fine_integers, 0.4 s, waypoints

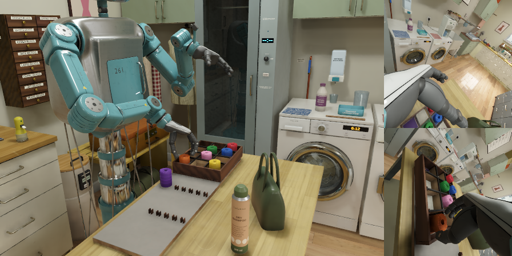R 394 -30 86, 24 -20 -95, 76 65 5, 47, tips 15 16 124, 21 78 125, 4 77 125. L 464 165 394, 67 -59 -45, -48 -81 35, 96, tips 15 12 123, 21 -106 124, 4 -106 125. Base. Camera 922 -1004 551, -43 85 -31, 90 44 -2
39393,-3027,8580,11895,25714,-1149,4664,1472,1588,12449,2145,7765,12528,420,7738,12512,46395,16462,39394,22493,-3626,11926,9600,1514,1194,12311,2121,-10564,12425,411,-10617,12530,0,0,0

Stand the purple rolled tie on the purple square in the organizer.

39021,-8740,11922,10834,26147,-961,4666,1468,1636,12450,2144,7753,12529,424,7746,12507,46392,16481,39409,22494,-3627,11926,9600,1513,1192,12311,2121,-10561,12426,411,-10614,12531,-5,-8,-1
